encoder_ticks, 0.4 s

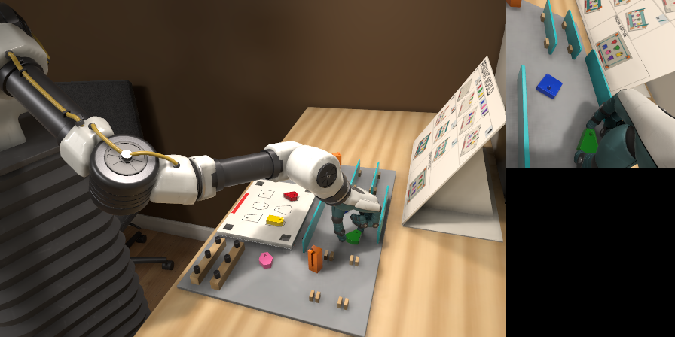R joints 0 55 71 52 -43 6, 404 -640 24, -1 0 -100, 94 -34 -1, 20, tips 15 21 125, 15 69 126, 7 43 75, -10 40 66, -21 39 59. Torso joints 440. Base. Camera -175 -955 559, 61 62 -49, 67 -74 -10
2048,2670,2859,2637,1564,2121,20,15,21,125,15,69,126,7,43,75,-10,40,66,-21,39,59,440,0,0,2048

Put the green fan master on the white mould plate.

2042,2678,2868,2640,1562,2129,3,16,35,122,16,56,122,7,44,70,-10,40,61,-20,39,56,440,0,0,2048
